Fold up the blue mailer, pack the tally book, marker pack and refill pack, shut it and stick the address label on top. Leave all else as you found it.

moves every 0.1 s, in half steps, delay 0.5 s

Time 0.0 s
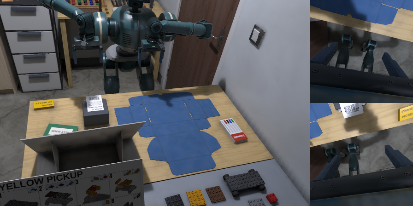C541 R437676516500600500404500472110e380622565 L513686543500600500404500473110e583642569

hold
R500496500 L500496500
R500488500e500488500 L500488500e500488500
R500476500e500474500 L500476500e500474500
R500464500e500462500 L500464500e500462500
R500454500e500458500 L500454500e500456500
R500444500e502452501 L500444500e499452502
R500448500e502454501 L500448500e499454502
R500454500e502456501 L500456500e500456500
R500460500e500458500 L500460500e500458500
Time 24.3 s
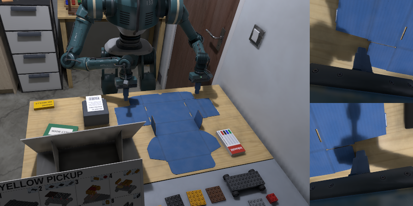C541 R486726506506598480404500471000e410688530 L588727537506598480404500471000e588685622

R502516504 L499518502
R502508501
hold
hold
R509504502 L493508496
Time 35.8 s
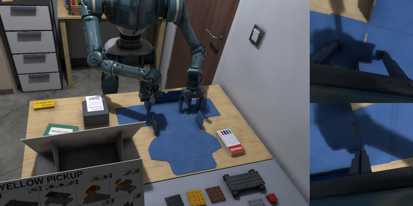C541 R517723489499600504404501472003e448674515 L575730501509594468404499471109e589688589

hold
L501548506
R503504497
hold
hold
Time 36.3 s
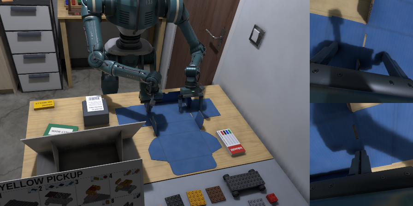C541 R517725488499600505404501472003e449673515 L575730501511590459404499472110e589688595

hold
R503504497502500501527
hold
hold
R503502497500500500500
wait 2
R503498497499500502500
R501486498494500501500
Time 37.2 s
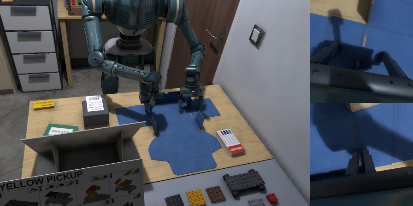C541 R517725488499600505404500472018e449674515 L575730501511590459404499472110e589688596

R504480483488500498500
R516488443484500495500
R526496408481500495500
R532500394481500495500
R532500394479498494500
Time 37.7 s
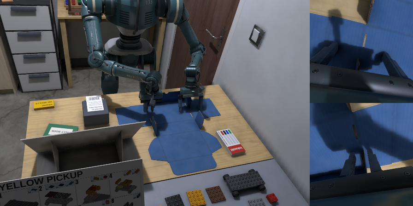C541 R517724488499600504404500472029e449673515 L575730501511590458404499472110e589688596

R530500400481498495500
R525500415483500496500
R521500437487500497500
R514502457490500497500
R509504476
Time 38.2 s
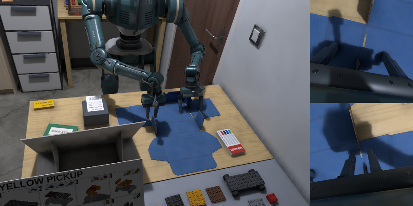C541 R522721470503599489404500473029e453668512 L575730501511590458404499472110e589688596

hold
hold
hold
hold
hold
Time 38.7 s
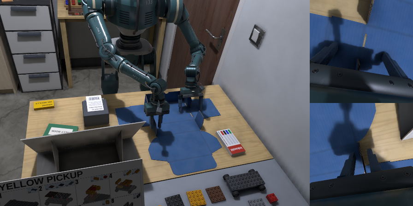C541 R526720454507597477404500472029e464660512 L575730501511590458404499472110e589688596

R503508497
hold
R504508498
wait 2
R503504497502500501495
hold
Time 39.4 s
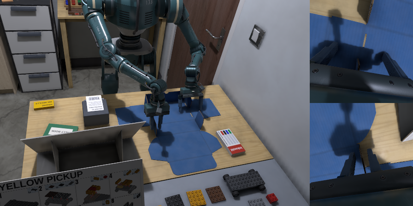C541 R526720454507597476404500472029e464660512 L575730501511590458404499472110e589688596

R504504495500500500495
R503504497500500500495
R503504497502500501495
R503504497502500501495
R503504497500500500495
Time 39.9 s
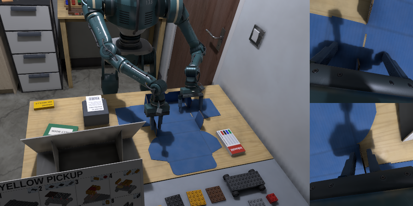C541 R527721454507597477404500472024e464660512 L575730501511590458404499472110e589688596

R501506496500500500495
R503506497502500501497
R504504498502500501497
hold
R498504496500500500497
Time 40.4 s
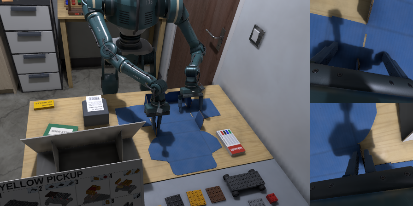C541 R527720454507597477404500472012e465659512 L575730501511590458404499472110e589688596

hold
hold
hold
hold
R499504494500500503505
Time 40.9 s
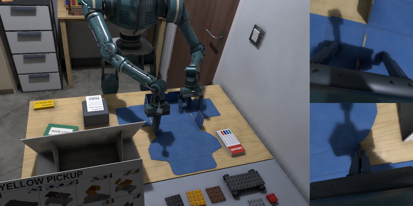C541 R527721454507597477404501472003e465659512 L575730501511590458404499472110e589688596

R501500496
R504496498499498504500
R505488504
R500480513499498502500
R497478523
R493474533500498500500e456514487
R493476541500500500500
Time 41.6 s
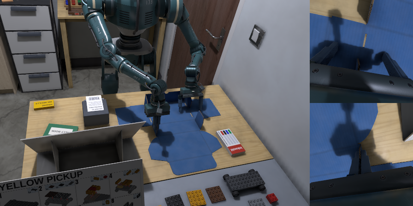C541 R527721454508597477404501472002e464660512 L575730501511590458404499472110e589688596

R491486546500498500500
R490492551501498498500
R490498554501498498500
R491504555
R493512553502498501500
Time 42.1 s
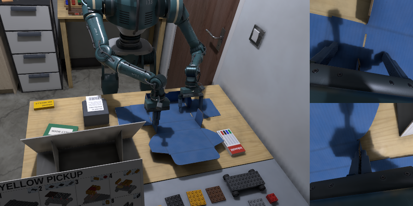C541 R526716458507596474404500472003e458663511 L575730501510590458404498473110e589688596

R494520549
R493526546
R494532542504496501505
R497536536 L503548505
R500532526
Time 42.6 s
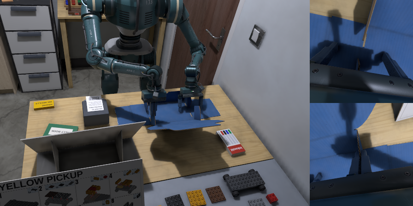C541 R522714470508595471404500472003e447669511 L574730501510590458404499474110e589688596

hold
hold
hold
R504510501504498501500
hold
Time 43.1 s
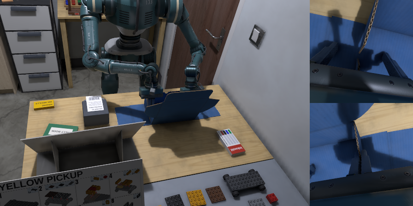C541 R519718480509595470404500472003e442674514 L574730501510590458403499474110e589688596

hold
R506512502504498501490 L503548505504496498460
R505518504 L503544505504498498460
R503526505504500501500 L502542504503498497460
R502534507 L503538505503498497460
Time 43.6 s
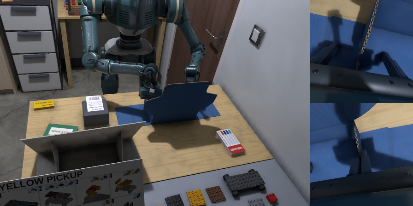C541 R519719481509595471404500472003e442675515 L574730501510590458403499474110e589688596

R499538507507498504500 L505536507504498498460
R499540504507498504500e502504504 L506532508504498498460
R502536501e503502503 L505530507501498498460
R501528498 L503530505501500498460
L503530505504500498460
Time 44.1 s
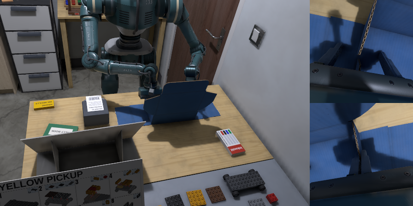C541 R519720482509595470404501473003e442676515 L574730501510590458403499474086e589688595

L501530506504500498460
L503530505504498498464
hold
hold
hold
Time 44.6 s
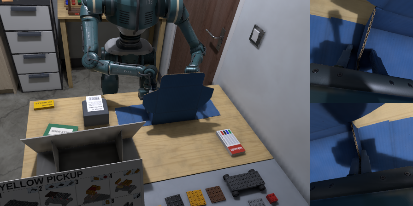C541 R519723484509596472404501473002e441677516 L574730501511590458404499473040e589688595

R500524497503500503500 L503530505501500498500
hold
hold
R501526496503500503514 L503532505
R500520497 L503534505
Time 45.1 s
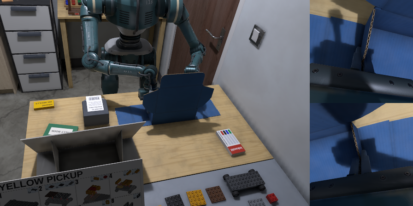C541 R518723484509596472404501473002e441677516 L574730501511591459404499473003e589688595

R499494507500498500500 L503536505
R497464516494498498500
R497438526491498498500
R490422528488500498500
R470434514496500499500
R445460494506500502500
R423490474516500505500e437486485
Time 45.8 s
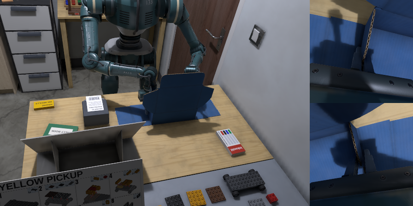C541 R518724484508596473404500473016e441677516 L574730501511591459404499473003e589688595

R412506462521500506500
R408514458522500508500
R409516460522500508500
R411524461522500508500
R417534463521500506500
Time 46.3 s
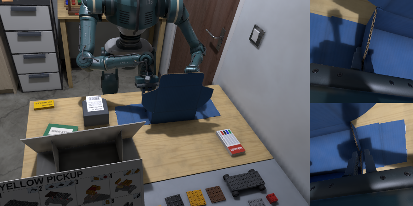C541 R511708489510594468404500472016e434675514 L574730501510590459404499474003e589688595

R432548470515500504500
R452558479507500504500
R473554489503500503500
R485540493
R495524496
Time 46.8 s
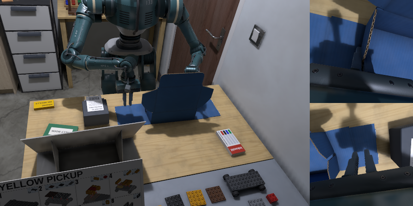C541 R487711479504599486404500472016e416672512 L574730501510590459404499474003e589689595

hold
hold
hold
hold
hold
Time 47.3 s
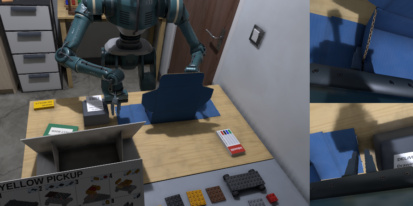C541 R475723474502600493404500472016e410674516 L574730501510590459404499474003e589688595

R501500498
R501498498
hold
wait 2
R501502498502500501484
hold
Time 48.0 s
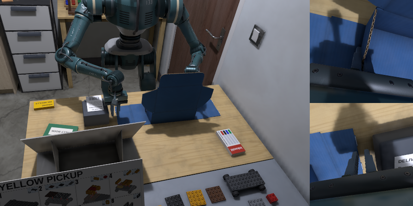C541 R475723474502600493404500472016e410674516 L574730501510590459404499474003e589689595

hold
hold
hold
hold
R499512502498502499500 L503536505503498500500
R489526507498506499500 L503534505502498504500
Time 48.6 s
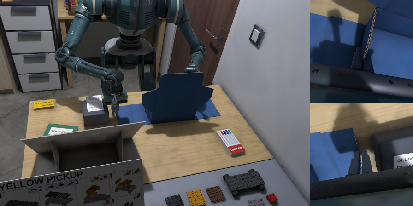C541 R475723474502600494404500472001e410674516 L574730501510590459404499474003e589689595

R488532508497506500500 L503534505499498507500
R498526506500502500500 L503534505500498510500
R507516504502500501500 L503534505500498510500
R514510501
R517502501501500498500 L502534507502500501500
R517494501502500491500
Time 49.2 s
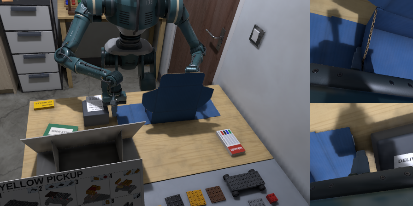C541 R473726476502600493403500474000e408675517 L574730501509590458404497474003e589688595

R517484501501500483500 L503534505501500498500
R522472502502498476500e475494505 L502534504504500495500
R527458501503496471500 L503534505505498491500
R533448504501496470500 L503534505505498491500
R540442504498496470500 L503534505504500493500
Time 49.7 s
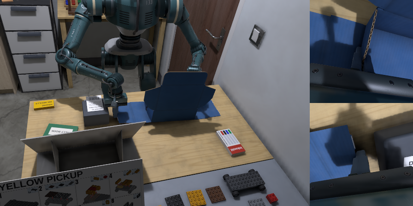C541 R475729477503600493403501475000e409676518 L574730501505590457404493474003e590688597

R548440508497496472500
R558440508496496479500
R566440510494498488500
R559452510494500495500
R533478504
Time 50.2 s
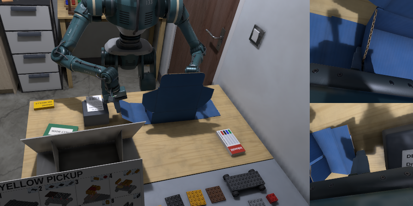C541 R480719477525597494406523473000e404675519 L574730501510590458404498473003e589688596

hold
hold
hold
R501516498505498491500
R500532497507496482500
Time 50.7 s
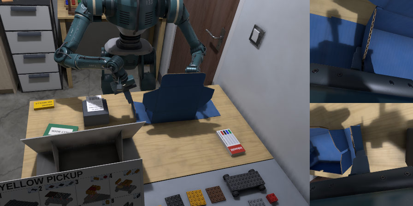C541 R494705481538592490411533470000e408675517 L574730501509590458403498474003e589688596

R496554499508496484500
R496568499509498489500
R499570502508498496500
R504560501
R515530504502500501500
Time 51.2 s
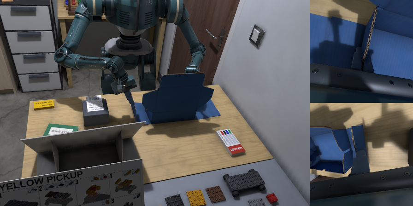C541 R494706480541591492412537470000e408675518 L574730501511590458403499474003e589688595

R525502505
R533476507500500500500
R538466508498500499500
R527474504
hold
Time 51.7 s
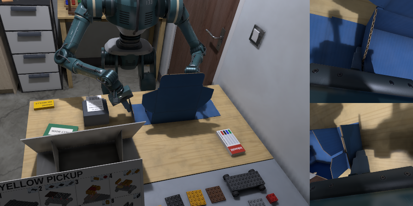C541 R493721480547588498416545470000e405680524 L574730501511590458403499474003e589688595

hold
hold
R481506492500500503500
R456516487503500505500
R453538488506500508500
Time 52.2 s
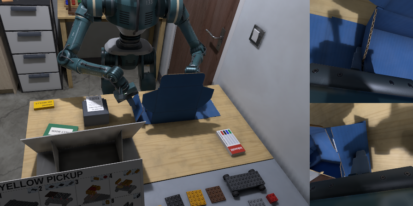C541 R499716482548588497416545470000e410680522 L574730501510590458403499474003e589688595

R474556494507500511500
R494560501506502512500
R509548502507502511500
R519526505505500504500
R525506505503500497500
R526490503500500490500
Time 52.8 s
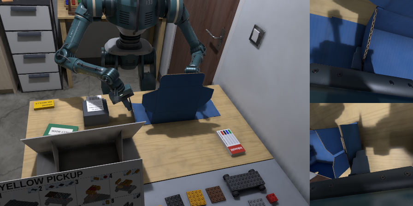C541 R492719480545589499414543471000e406680523 L574730501511590458403499474003e589688595

R527478501501498486500
R533466504500498482500e496498499
R543460507496498479500
R555460511495496478500
R563464515495496478500
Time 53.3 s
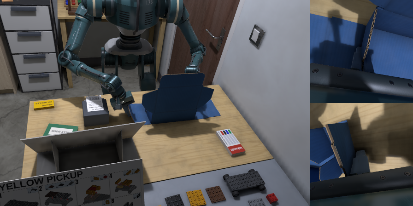C541 R494728481541591502412540473000e410682523 L574730501511590458403499474003e589688595

R564476516495496481500
R560492512495496483500
R542506509
hold
hold
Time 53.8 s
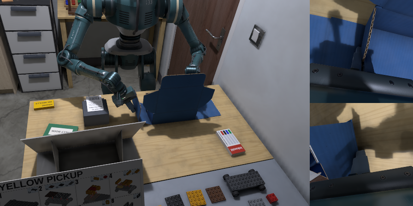C541 R500720482553585500419551472000e409682523 L575730501511590459404499474003e589688595

R508526499500500503500
hold
hold
hold
R505518497499500502540
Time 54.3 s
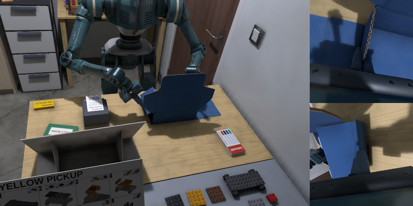C541 R509712484563578499426560468000e412683524 L575730501511590459404499474003e589688595

R507510495497500500540
R511504493494500501540
R513500493489500504538
R521496494485502506500
R530492498482504509500
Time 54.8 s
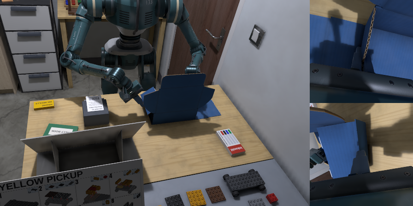C541 R510712485564577500427560468000e412683524 L575730501511590459404499474003e589688595

R536494501481506513500
R539498503480508518500
R537504505481508520500
R533508504482510522500
R520508501489506514500
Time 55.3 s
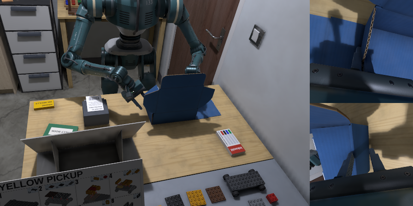C541 R513712484562578493426556463043e413683523 L575730501511590459404499474003e589688595

R508506499495502506500
hold
hold
R503510500498504509500
R506514502496508517500
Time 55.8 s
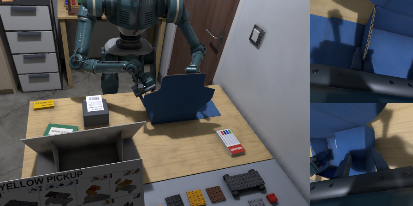C541 R521711485548584475416537461050e424683521 L575730501511590459404499473003e589688595

R507516504495510522500
R507518504494510523500
R506530502496512527500
R505542504497512529500
R502550504499510527500
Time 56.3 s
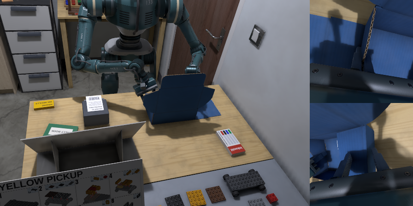C541 R522712485544585472413532462050e427683521 L575730501511590459404499473003e589688595

R499554502498508524500
R494544498499506517500
R490532497500504510500
R493520496
hold
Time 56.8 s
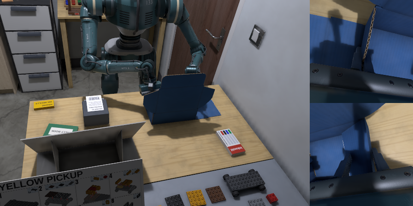C541 R523718487521591465405511470050e438682520 L575730501511590459404499473003e589688595

hold
hold
R495502496502500501460e495494493
R491502495502500501460
R489502494500500500462
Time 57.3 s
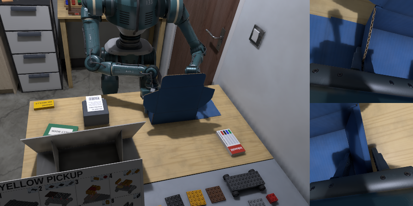C541 R521726487510593464403500474050e443683522 L575730501511590459404499473003e589688595

R491502495
R489504494
R491504495
hold
R504506498499500504497
hold
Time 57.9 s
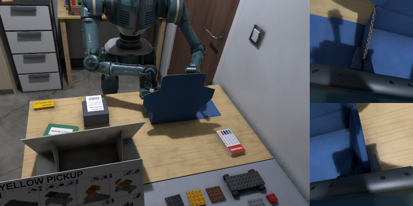C541 R520726487511593464403501474027e441682521 L575730501511590459404499474003e589688595

R504506498500500503497
R504508498
R504516498
R504526498500502503495
R504538498
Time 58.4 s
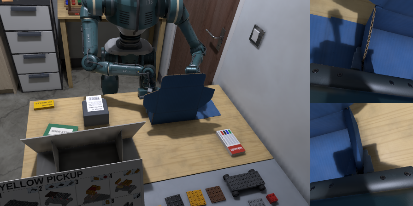C541 R518726486511593464403501474010e439682521 L575730501511590459404499473003e589688595

R504548498
R503554500
R504550501
R504548501502502501509
hold
hold
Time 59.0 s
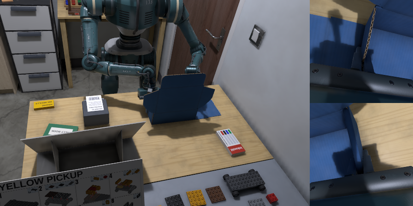C541 R518726486510593464403500474009e440683521 L575730501511590459404499473003e589688595

hold
hold
hold
R504520498 L496518505
R500502497 L493502502
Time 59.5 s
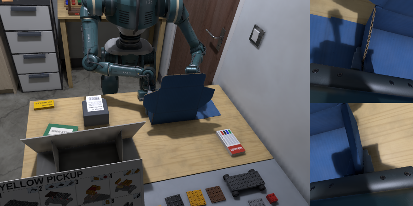C541 R518729486510593466404501474010e440683521 L575730501511590459404499473003e589688595

R480498489 L474500494
R455500482496504499500 L450500482503502500500
R435502475497506500500e444496496 L429500470501504498500
R428504475499506502500e438494496 L423500465501506498500
R425504475499506502500e436494499 L421502464500506500500
R426504476499506502500e439496502 L424502467500506500500
R440506479499506502500e451494504 L435502473500506500500
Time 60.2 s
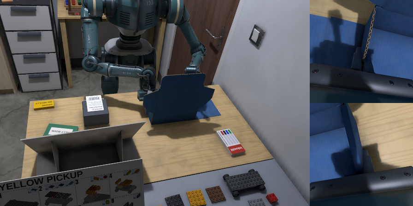C541 R517728486510593465403500474010e438684521 L574730501511591459404499473003e589689595

R456508485 L451502478
R475526493 L470502489
R491544498
R497546500 L493502499
R497544500
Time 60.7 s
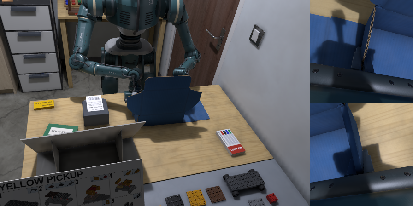C541 R498728480508593464402500478010e422682521 L556730492509591459403500477003e579693583

hold
hold
R502532491494500501490 L494500498498502499527
R504524485494496501500 L493492499
R505522484 L494474508501500498500
